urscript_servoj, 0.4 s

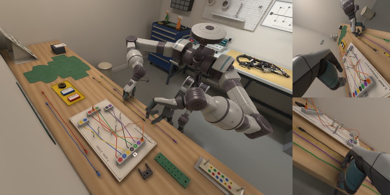R joints 117 70 -96 130 -136 67 -109, 649 -262 -1, 4 -1 -100, 100 0 4, 6, tips 24 39 133, 27 77 135, 9 54 93. L joints 108 47 -57 103 88 -57 -49, 825 110 226, 60 -10 -79, -1 99 -13, 10, tips 22 -36 153, 23 -80 155, 9 -54 93. Torso joints 356. Base. Camera 1207 352 777, -59 -45 -67, -68 72 11
servoj([2.0370, 1.2171, -1.6690, 2.2744, -2.3732, 1.1679, -1.8966]) # right
rq_move(241) # right
set_thumb([0.024, 0.039, 0.133]) # right
set_index([0.027, 0.077, 0.135]) # right
set_middle([0.009, 0.054, 0.093]) # right
servoj([1.8817, 0.8285, -1.0030, 1.7913, 1.5302, -0.9946, -0.8576]) # left
rq_move(233) # left
set_thumb([0.022, -0.036, 0.153]) # left
set_index([0.023, -0.080, 0.155]) # left
set_middle([0.009, -0.054, 0.093]) # left
set_torso([0.356])
set_base([0.000, 0.000, 0.0000])

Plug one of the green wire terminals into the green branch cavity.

servoj([2.0343, 1.2160, -1.6712, 2.2728, -2.3769, 1.1665, -1.8954]) # right
rq_move(254) # right
set_thumb([0.024, 0.044, 0.134]) # right
set_index([0.027, 0.073, 0.136]) # right
servoj([1.8819, 0.8276, -1.0033, 1.7900, 1.5302, -0.9949, -0.8580]) # left
set_thumb([0.021, -0.036, 0.153]) # left
set_index([0.023, -0.079, 0.155]) # left
set_middle([0.009, -0.055, 0.092]) # left
set_base([0.000, 0.000, 0.0002])
